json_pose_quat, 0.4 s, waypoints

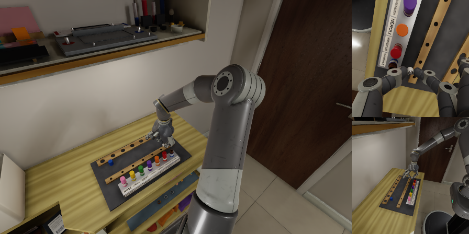R 556 -171 130, 6 2 -100, 94 33 7, 10, tips 0 -17 176, 30 103 173, 0 16 178, -30 107 171. Base. Camera 10 110 840, 64 -42 -64, -56 -83 0
{"arm": {"position": [0.556, -0.171, 0.130], "rotation": [0.020, 0.577, 0.816, 0.027], "gripper": 0.010, "thumb": [0.000, -0.017, 0.176], "index": [0.030, 0.103, 0.173], "middle": [0.000, 0.016, 0.178], "ring": [-0.030, 0.107, 0.171]}, "base": [0.000, 0.000, 0.000]}

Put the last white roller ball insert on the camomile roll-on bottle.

{"arm": {"position": [0.518, -0.199, 0.122], "rotation": [0.018, 0.679, 0.734, 0.022], "gripper": 0.000, "thumb": [0.000, -0.011, 0.173], "index": [0.030, 0.098, 0.175], "middle": [0.000, 0.007, 0.174], "ring": [-0.030, 0.101, 0.174]}}
